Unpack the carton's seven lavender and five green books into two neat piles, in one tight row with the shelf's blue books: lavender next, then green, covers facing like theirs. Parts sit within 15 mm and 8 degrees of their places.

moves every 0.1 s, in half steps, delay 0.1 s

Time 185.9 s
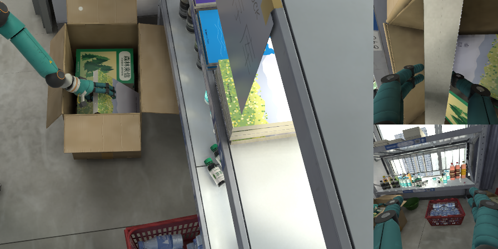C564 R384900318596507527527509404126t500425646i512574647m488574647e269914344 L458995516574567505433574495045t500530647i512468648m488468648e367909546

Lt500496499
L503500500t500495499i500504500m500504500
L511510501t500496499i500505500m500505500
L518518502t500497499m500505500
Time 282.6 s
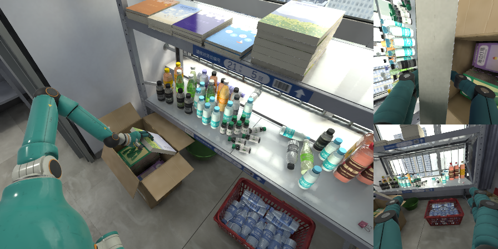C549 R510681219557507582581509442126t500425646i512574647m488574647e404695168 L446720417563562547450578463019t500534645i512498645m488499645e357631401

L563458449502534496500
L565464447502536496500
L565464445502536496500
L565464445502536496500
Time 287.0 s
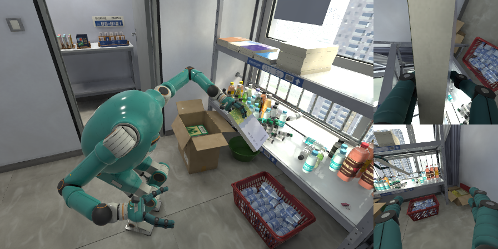C533 R486674373597507522522509403126t500425646i512574647m488574647e373689405 L585642503576535445472594520019t500535645i512498645m488499645e507620603

L508394519491472482500
L508394519491472482500e512486489
L508394519491470484500e521486484
L508392519493470483500
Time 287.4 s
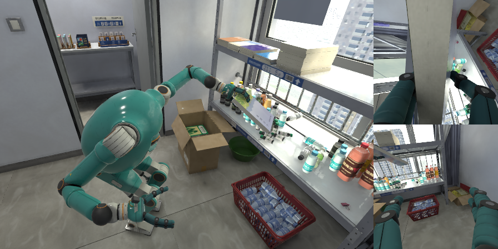C533 R486674373597507522522509403126t500425646i512574647m488574647e373688405 L587622507588525459477597511019t500535645i512498645m488499645e509618601

L508396519493472483500
L508394519494472480500t500473493i500520487m500522485
L507394517496470480500
L507394517497470481500e542480452
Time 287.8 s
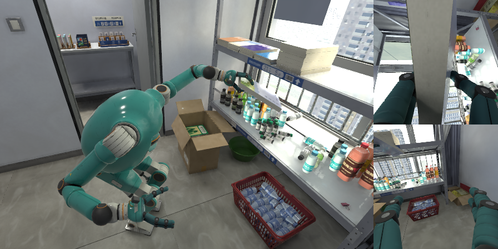C533 R486674373597507522522509403126t500425646i512574647m488574647e373688405 L590599512597514479487599503019t500535645i512498645m488499645e516616595

L509396518497470481500e537472451
L508394519499470480500e533468448
L507396517499472482500e531468444
L507396517501472481500e526468447
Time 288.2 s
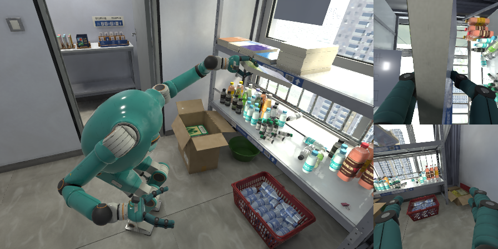C533 R486674373597507522522509403126t500425646i512574647m488574647e373688405 L592577517600502501498600500019t500535645i512498645m488499645e525610584

L509394518501470481500e521462446
L509394518503470480500e515458447
L507396517503472480500e509458450
L506406515504474482500e505462454
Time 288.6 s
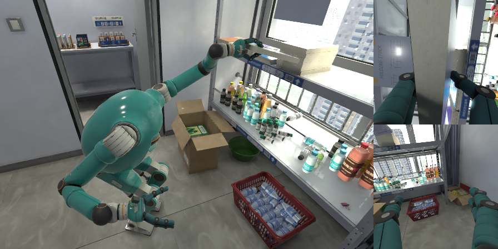C533 R486674373597507522522509403126t500425646i512574647m488574647e373688405 L595554521597491523509600502019t500535645i512499645m488499645e530601572

L505420513505478484500
L505442509505484488500
L503464505502492492500
L501482502502496495500
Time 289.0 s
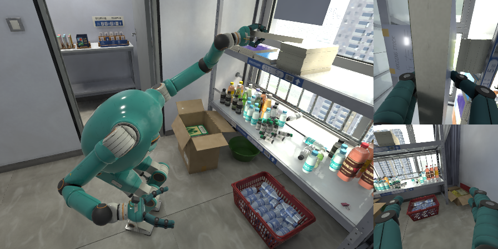C533 R486674373597507522522509403126t500425646i512574647m488574647e373688406 L596539524591483537515599506019t500536645i512499645m488499645e530594562

hold
L497494499
hold
hold
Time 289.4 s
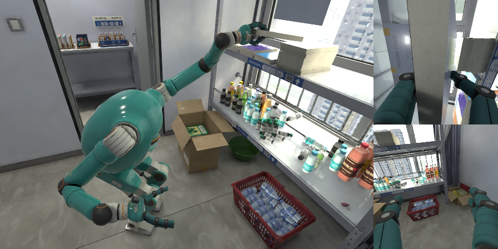C533 R486674373597507522522509403126t500425646i512574647m488574647e373688406 L596538525591483538516599506019t500536645i512499645m488499645e530593561

hold
L535502515503500494500
L572508532
L589514538503500494500
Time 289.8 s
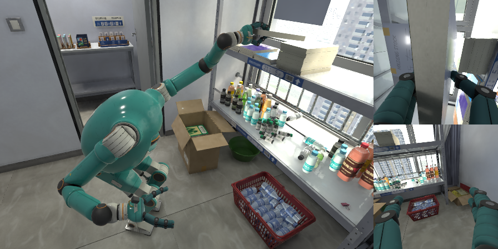C533 R486674373597507522522509403126t500425646i512574647m488574647e373688406 L601539527591482538517598507019t500536645i512499645m488500645e531594561

L583512537502500492500e504520512
L581510536502500492500e504516507
L581508536503500494500
L582510533503502494500
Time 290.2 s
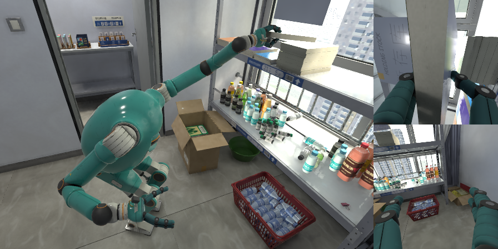C533 R486674373597507522522509403126t500425646i512574647m488574647e373688405 L620542535590479538520598507020t500536645i512499645m488500645e532598562

L579514533503502494500
L571516530
L562518526503500496500
L554520523
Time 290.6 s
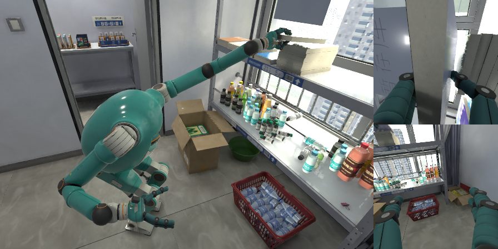C533 R486674373597507522522509403126t500425646i512574647m488574647e373688406 L638547542590478538521597508020t500536645i512499645m488500645e535601558

L546522518502500499500
L534524513499500503500
L523524508499500503500
L514524504497502504500e501504502
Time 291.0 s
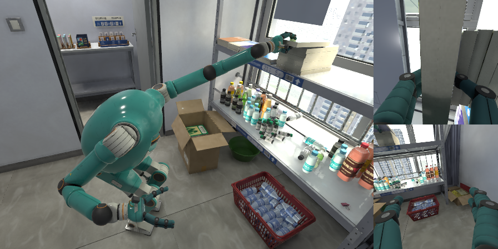C533 R486674373597507522522509403126t500425646i512574647m488574647e373688406 L647553546590480538519598508019t500537645i512500643m488501644e537603554

L506522503497502504500t500470492i500517489m500519487e499502510
L504516503497500504500
L504516503
hold
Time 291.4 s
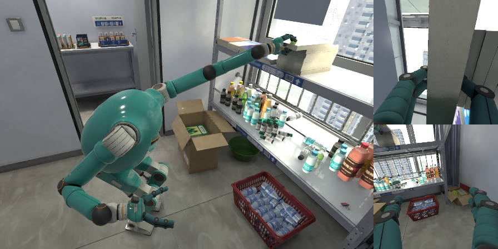C533 R486674373597507522522509403126t500425646i512574647m488574647e373688406 L648555546591482538517598506019t500535645i512499644m488499644e537603554

hold
L501498502499500498500t500473492m500522486
hold
hold
hold
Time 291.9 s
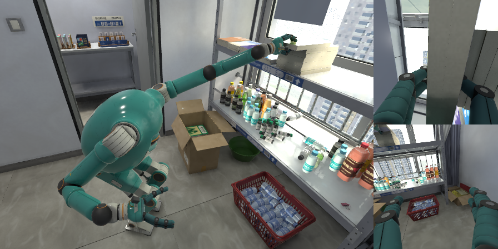C533 R486674373597507522522509403126t500425646i512574647m488574647e373688406 L648555546591482538517598506019t500535645i512499643m488499644e537603554

L500498500
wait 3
Lt500473493i500517490m500520488
L500506500500500500500t500487498i500508496m500510495
L501514502501500502500t500501500i500500501m500500501
L502516504t500502500i500499500m500499500
L505514504499500503500t500503500i500498499m500498499
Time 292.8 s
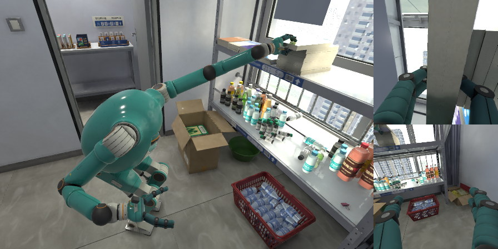C533 R486674373597507522522509403126t500425646i512574647m488574647e373688406 L648555546591482538517598507021t500536646i512498645m488498645e537603554

Lt500505500i500498498m500499498
Lt500509500i500487500m500487500
Lt500514500i500466500m500467500
Li500467501m500465500
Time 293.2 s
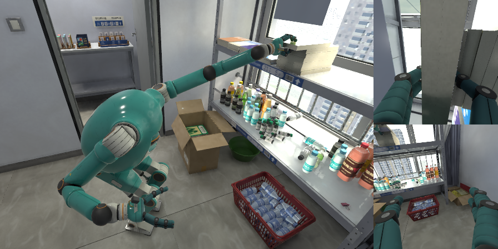C533 R486674373597507522522509403126t500425646i512574647m488574647e373688406 L648556546591483538516598507036t500542646i512488645m488488645e537604555

Lt500510500i500479501m500478501
Lt500503500i500493501m500493501
L499502498t500499500
L496502497t500496500
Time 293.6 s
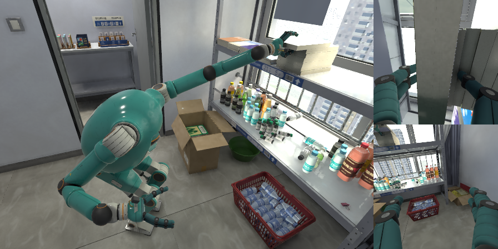C533 R486674373597507522522509403126t500425646i512574647m488574647e373688406 L648557547591483538516599506074t500552646i512461646m488461646e537604555

L486506496t500494500i500501500
L476510490499500503500t500494500
L460508485498500508500t500493500
L444504476495500512500t500493500
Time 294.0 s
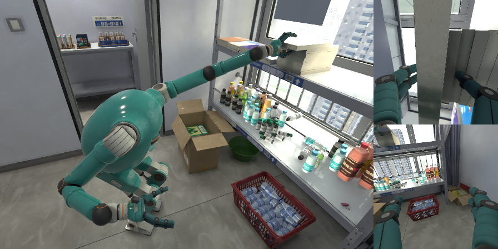C533 R486674373597507522522509403126t500425646i512574647m488574647e373688406 L645558545591484538515599506068t500547646i512462647m488462647e537605558

L432500471493500517500t500494500
L427494469491498521500
L429486470490498519500e489470497
L437484472492500515500e489470497
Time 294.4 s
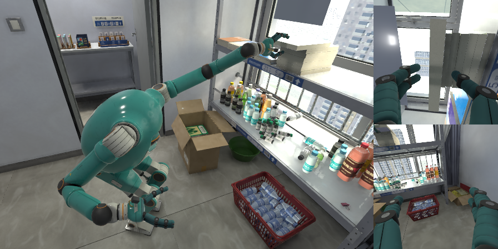C533 R486674373597507522522509403126t500425646i512574647m488574647e373688406 L629558539592498539502600501061t500540646i512462647m488462647e534601562

L457486483473500501500e496486493
L482494492441498479500e507504487
L498500496418496467500e512514484
L502500499408494461500
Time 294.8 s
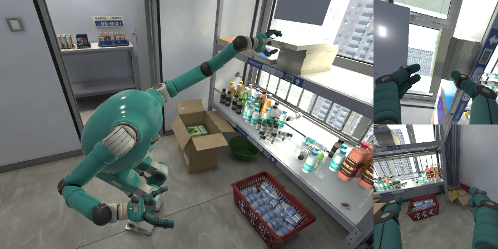C533 R486674373597507522522509403126t500425646i512574647m488574647e373688406 L621556535592505538504597478060t500539646i512462647m488462647e534600561

L500500500407494457500
L499500498407494457500
L500500500414496462500e513518482
L500500500426496467500
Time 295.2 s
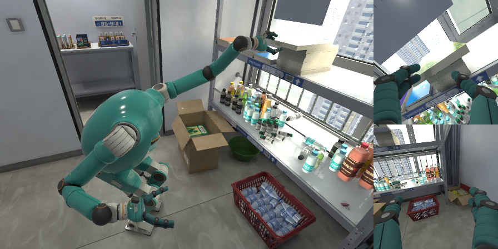C533 R486674373597507522522509403126t500425646i512574647m488574647e373688406 L621556535592505538530554421060t500539646i512462647m488462647e537606556

L506500503449496477500
L517500507
L528500510
L534498513
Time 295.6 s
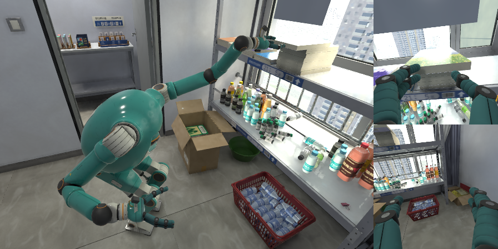C533 R486674373597507522522509403126t500425646i512574647m488574647e373688406 L623556536592505539538515409060t500539646i512462647m488462647e539608554

L541498517
L545500521
L547500520
L548500522
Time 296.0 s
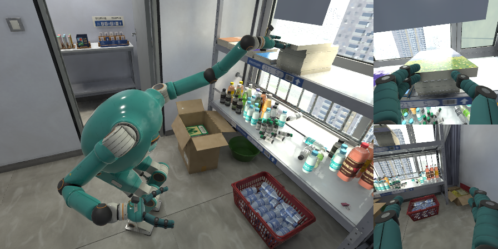C533 R486674373597507522522509403126t500425646i512574647m488574647e373688406 L632556540592505539538516409060t500539646i512462647m488462647e539607551

L548500522
L545498521
L539498518
L535498515
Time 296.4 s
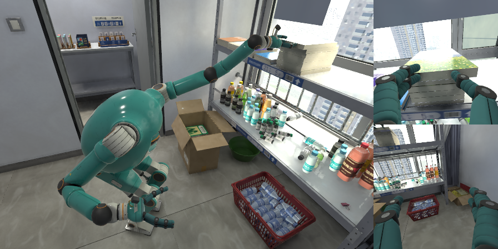C533 R486674373597507522522509403126t500425646i512574647m488574647e373688406 L642556544592505539538516409060t500539646i512462647m488462647e539603545

L530500513
L527500513
L521500509
hold
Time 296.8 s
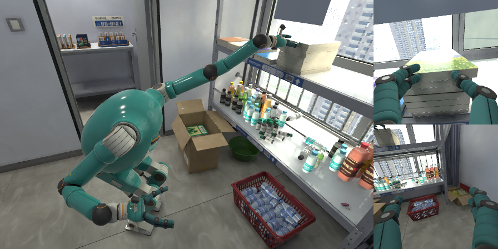C533 R486674373597507522522509403126t500425646i512574647m488574647e373688406 L649556547592505539538516409060t500539646i512462647m488462647e537597539

L490500494
L467500486
L454498482e511538553
L450498479e504528546
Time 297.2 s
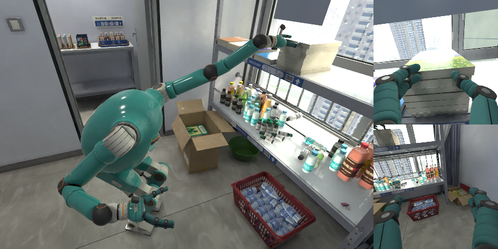C533 R486674373597507522522509403126t500425646i512574647m488574647e373688406 L647555546592505539538516409060t500539646i512462647m488462647e538599541

L440508473498502501500e503530548
L431522469499506503500e503542553
L438548474510512510500e502548558
L450566479518516517500e496546561
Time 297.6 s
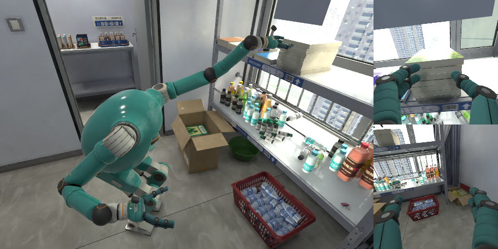C533 R486674373597507522522509403126t500425646i512574647m488574647e373688406 L634557541593505537535516408060t500539646i512462647m488462647e539607553

L469548489514512513500
hold
L499502498
hold
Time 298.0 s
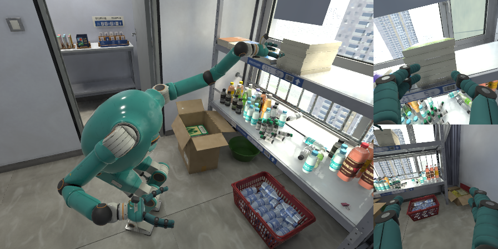C533 R486674373597507522522509403126t500425646i512574647m488574647e373688405 L627566538595509530526527407060t500539646i512462647m488462647e538614561

L500504500501500502500
L492520498506506503500
L486538494511510508500
L483548493512512509500
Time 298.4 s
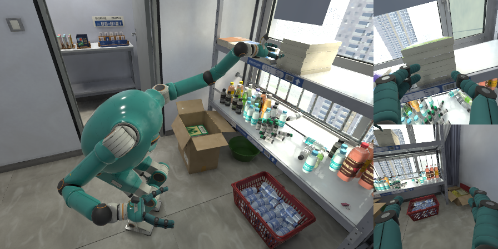C533 R486674373597507522522509403126t500425646i512574647m488574647e373688405 L626568537595510528524529407060t500539646i512462647m488462647e538615563

L483548493513514511500
L481548494515514510500
L480548493514512509500e484518538
L482550492514512509500
